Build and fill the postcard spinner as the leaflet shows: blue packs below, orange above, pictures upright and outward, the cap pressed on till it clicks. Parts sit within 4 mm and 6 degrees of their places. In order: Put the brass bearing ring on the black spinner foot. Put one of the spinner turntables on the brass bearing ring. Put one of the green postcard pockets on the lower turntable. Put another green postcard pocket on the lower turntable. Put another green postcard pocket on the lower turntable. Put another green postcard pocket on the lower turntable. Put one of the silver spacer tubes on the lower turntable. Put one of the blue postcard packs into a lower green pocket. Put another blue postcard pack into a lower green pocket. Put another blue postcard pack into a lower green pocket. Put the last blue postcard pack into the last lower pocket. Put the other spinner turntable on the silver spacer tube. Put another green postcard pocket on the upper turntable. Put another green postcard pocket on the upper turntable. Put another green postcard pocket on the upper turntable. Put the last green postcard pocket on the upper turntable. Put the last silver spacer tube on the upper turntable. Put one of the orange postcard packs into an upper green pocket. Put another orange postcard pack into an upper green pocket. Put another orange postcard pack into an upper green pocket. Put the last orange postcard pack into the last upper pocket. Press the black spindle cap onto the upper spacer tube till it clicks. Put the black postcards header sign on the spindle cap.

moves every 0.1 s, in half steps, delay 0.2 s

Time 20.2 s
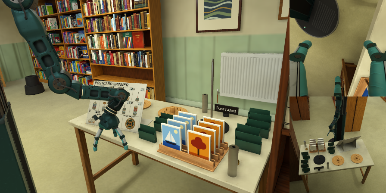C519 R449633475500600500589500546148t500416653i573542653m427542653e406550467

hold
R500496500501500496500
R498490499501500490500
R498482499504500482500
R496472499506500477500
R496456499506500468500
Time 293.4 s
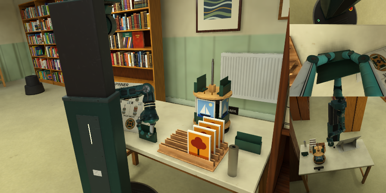C519 R491641508480597517466477591025t500482653i518510652m480511653e431581525

Ri482490490
R500498500i484491491m523487488
R500484500t500510495i485492491
R500464500i485493492
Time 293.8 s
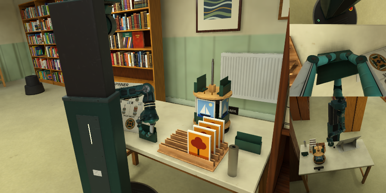C519 R491641509480597517466477591018t500486651i513507651m480511653e431581525

R502442501501498498500t500510495i485492491m524486487
R507426507502498497500
R516420519507496493500
R529424531517492487500
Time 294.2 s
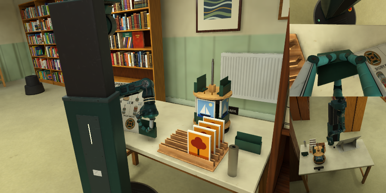C519 R492630509482597517465477591016t500487650i511506650m480512654e432582525

R549432548524488480500
R566436562529484474500
R576444572534484470500
R581450576537488470500
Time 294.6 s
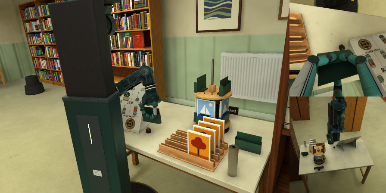C519 R501615519493595530454470584016t500487650i511506650m480512654e438583524

R583454579537492472500
R585454581537496475500
R585452581540500479500
R585450581540506485500
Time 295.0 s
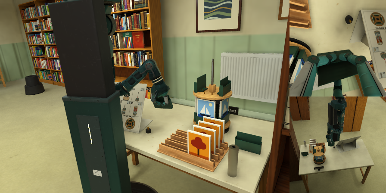C519 R519605536508584553442461571016t500487650i511506650m480512654e448584522

R583450579540512492500
R586452579541518498500
R588452576542522503500
R591452573541526508500
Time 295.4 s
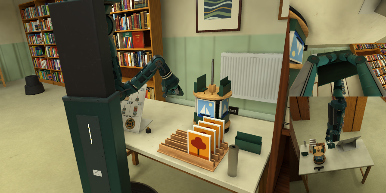C519 R537594553518565573443446562016t500487650i511506650m480512654e461583522

R595452570541530512500
R596452569541534515500
R598452566540540519500
R600452560540544524500
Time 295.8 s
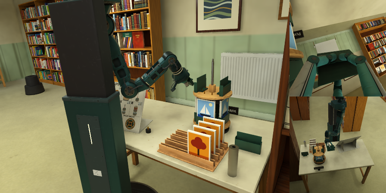C519 R556583568530544585460425553016t500487650i511506650m480512654e476579524

R599454554540546526500
R598456548541548529500
R594458540539550531500
R590462533537550531500
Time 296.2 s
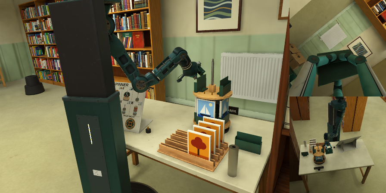C519 R578573580551527582490407537016t500487650i511506650m480512654e490573529

R586466525535550533500
R579470517535550533500
R572476510534552534500
R564480504534552534500
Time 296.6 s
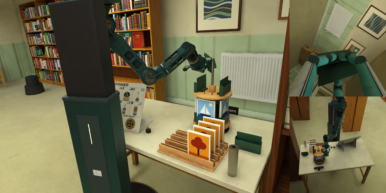C519 R596565585572522566521403509016t500487650i511506650m480512654e501565535

R556482498532552535500
R549484493532550535500
R543488489530550537500
R535492486530550537500
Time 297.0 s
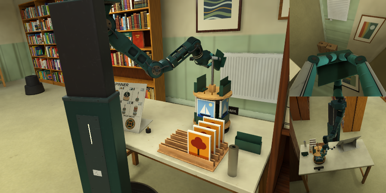C519 R610562584587531539544415470016t500487650i511506650m479512654e509557539

R527494483529550538500
R520496480528550540500
R510500475525550540500
R503504472524548542500
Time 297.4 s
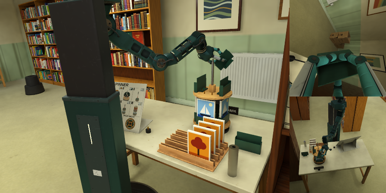C519 R616561580585550515547438437016t500487650i511506650m479512654e516549542

R496506468523548544500
R489508460519548546500
R479514450514546549500
R470518439509542553500
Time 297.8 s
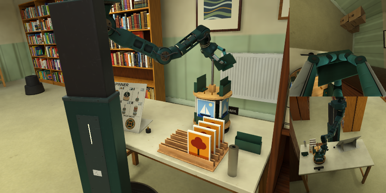C519 R614563573571571499539461417016t500487650i511506650m479512654e521540542

R459526424500534554500
R451532413495524555500
R454542423493514547500
R464548440495508534500
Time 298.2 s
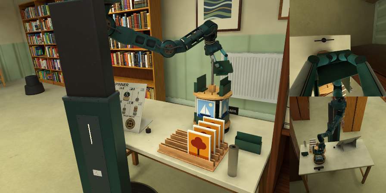C519 R605570558536592487528475407016t500487650i511506650m479512654e527531537

R477546466497504518500
R489536487497500508500
R497520498
R500506500500500500500
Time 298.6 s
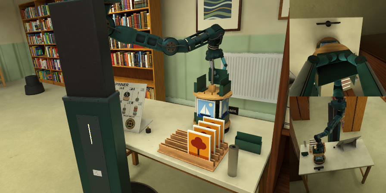C519 R600579549520596483529478407016t500487650i511506650m479512654e528530533

hold
R500498500
hold
R498502503498498499500
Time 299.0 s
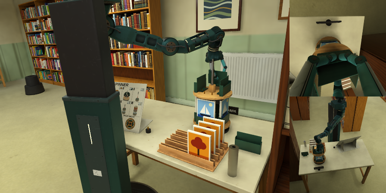C519 R600580549520597483529478407016t500487650i511506650m479512654e528530533

R496508505498498496500
R496512505498498496500
R499512502
R500510500
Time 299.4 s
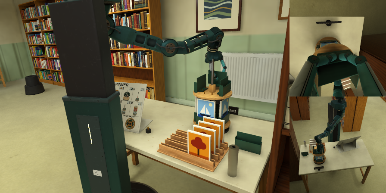C519 R599581550522596482529476407016t500487650i511506650m479512654e527532534

R500512500
R500516500500500500500
R498520499
R502500501
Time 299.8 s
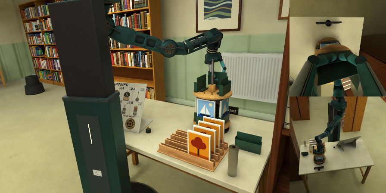C519 R599582550523596482529476408016t500487650i511506650m480512654e527532534

R498498499
R501500498
hold
hold
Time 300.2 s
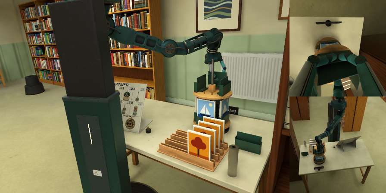C519 R599582550522596482530476408015t500487650i510506650m479512654e527533534

hold
hold
R497504498503500500500
R495504497506498499500
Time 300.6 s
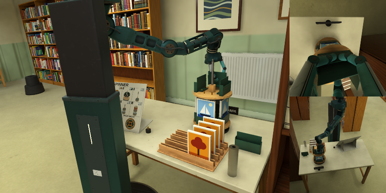C519 R599582550523596482530476408015t500487650i510506650m479512654e527532534

R495508497
R497512498
R500516500
R503512502501500498500
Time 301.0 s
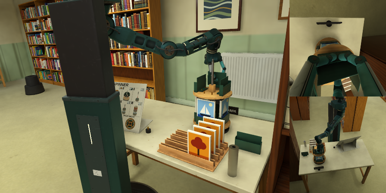C519 R599584549523596484530478407015t500488650i510506650m479512654e526535533

R500510503
R499510502
R499512502
R500514500
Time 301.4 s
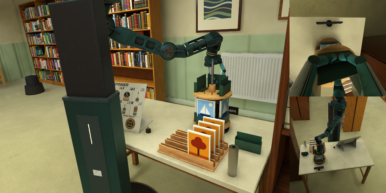C519 R599586550524596484530478407015t500488650i510506650m479512654e526536533

R500512500
R500500500
hold
hold
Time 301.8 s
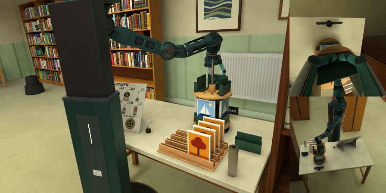C519 R599586550523596484530477407015t500488650i510506650m479512654e526535533

hold
hold
hold
hold
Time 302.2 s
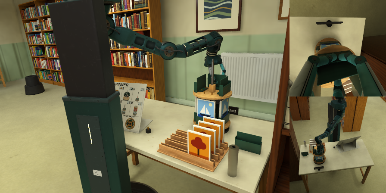C519 R599586550523596484530478407015t500488650i510506650m479512654e526535533

R500506500
R500510500
R499512502
R497512500
R498512499
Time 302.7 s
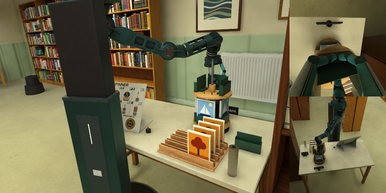C519 R599586550524596484530478407015t500488650i510506650m479512654e526535533

hold
hold
R498500499
R498490499
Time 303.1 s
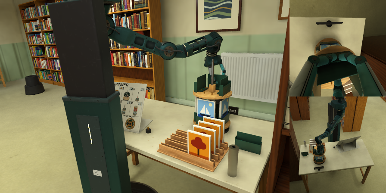C519 R599586550524596484530477407015t500488650i510506650m479512653e526535533

R500480500
R500472500
R500470500
R500474500
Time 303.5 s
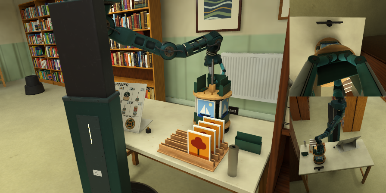C519 R599584550523596484530478407015t500488650i510506650m479512654e526535533

R500486500t500507496
hold
R500500500
hold
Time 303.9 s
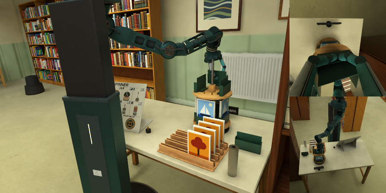C519 R599580550523596485530478407015t500489649i510506650m479512654e527534533

hold
R499504502
R500508503498500499500
R500512503
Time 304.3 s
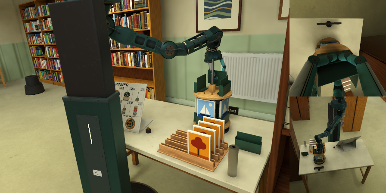C519 R599580550524596485530478407015t500489649i510506650m479512654e527534533

R500512503498500499500
R499512502
R499512502
R498516499
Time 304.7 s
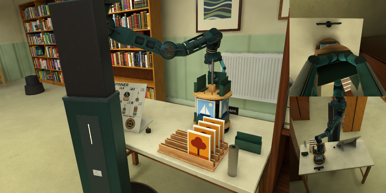C519 R599582550524596484530477407015t500488649i510506650m479512654e526535534

R498518499
R500500500
hold
hold
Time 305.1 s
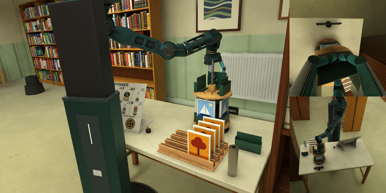C519 R599582550524596483530476408014t500488649i510506650m479512654e526535534

hold
R500500500
hold
R501500498
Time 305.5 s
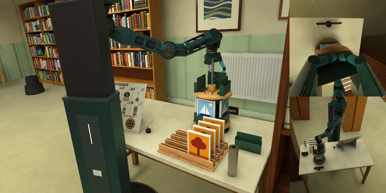C519 R599582550524596483530476408014t500488649i510506650m479512654e526535534

R501492498
R500484500
R500478500
R500480500
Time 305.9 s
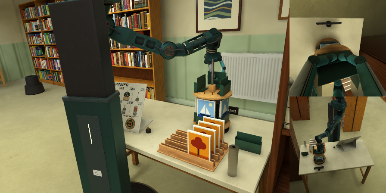C519 R599581550524596484530477407014t500489649i510506650m479512654e526534534

hold
hold
hold
R499502502496498502500
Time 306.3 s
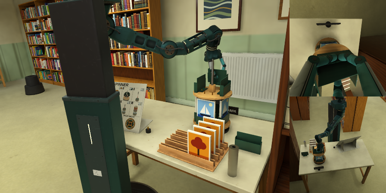C519 R599578550524596484530477407014t500489649i510506650m479512654e527534534

R499504502492496504500
R499504502489496505500
R499506504488496506500
R499506504489498505500
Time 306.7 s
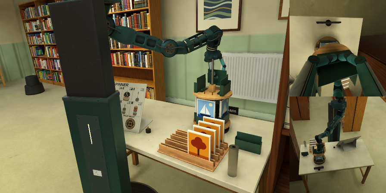C519 R599579550522595479533472410014t500489649i510506650m479512654e528531535

R499502502493498503500
hold
hold
R500500500
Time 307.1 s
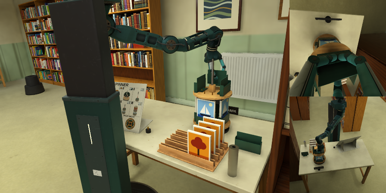C519 R599580550520595475534469411014t500489649i510506650m479512654e529528537

R500504500499500502500
R500508500
R500510500
R498512499
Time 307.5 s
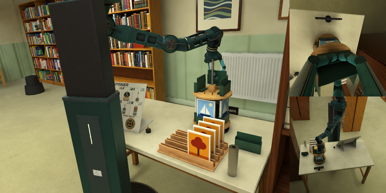C519 R599581550520595475535469411014t500489649i510506650m479512654e529527537

R498512499
R500512500
R500510500
R500510500
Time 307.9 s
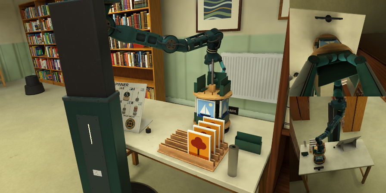C519 R599584550520595475535469411014t500489649i510506650m479512654e529527537

R500512500
R500512500
R499508502
hold
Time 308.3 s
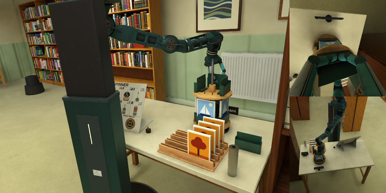C519 R599586550520595475535469411014t500489649i510506650m479512654e529527537

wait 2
Rt500506497i489494493m524486487
Rt500498500i497499497m515491492
Rt500486503i510506502m501499497
Rt500482503i518510503m494504498
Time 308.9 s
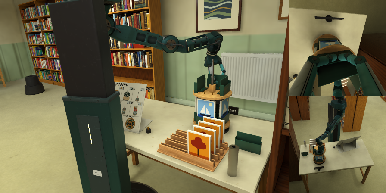C519 R599587550520595474535469412015t500488649i510506650m479512654e529527537

Rt500480503i519511503m493504499
Ri514508502m492505500
Rt500495500i505503500m496502500
Rt500501500
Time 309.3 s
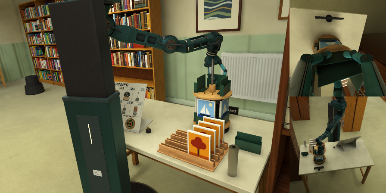C519 R599587550520595475535469411049t500467653i529516652m472516652e529528537

R500496500t500501500
R500484500t500501500m501500500
R500468500
R500448500
R500430500i499500500
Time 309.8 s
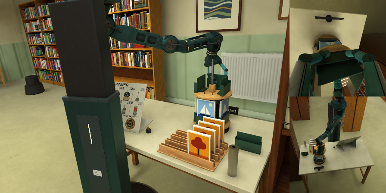C519 R599585550520595475535469411049t500468652i529516652m472516652e529527537

R500418500
R499416504502504497500
R503424517507512487500
R499436529509520477500
